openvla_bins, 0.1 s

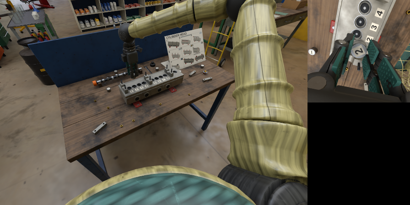R -129 -183 805, 0 68 73, 52 63 -58, 27. Base. Camera 672, 0 -69 -73

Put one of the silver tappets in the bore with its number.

127 135 137 128 128 128 51 128 128 128
